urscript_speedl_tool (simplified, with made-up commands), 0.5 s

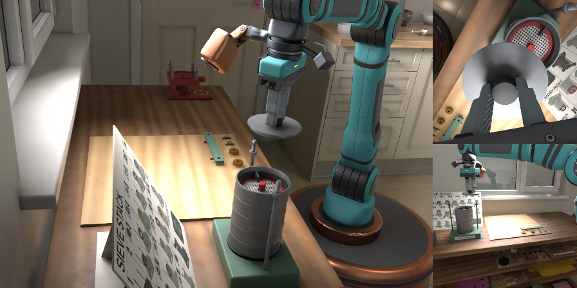R 140 335 822, 0 100 0, -52 0 -85, 29. Camera 647, 3 44 90, 100 -7 0

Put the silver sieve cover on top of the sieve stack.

speedl(in_tool([0.018, 0.070, 0.136, 0.01, -0.01, -0.02]), a=5)
rq_move(210)
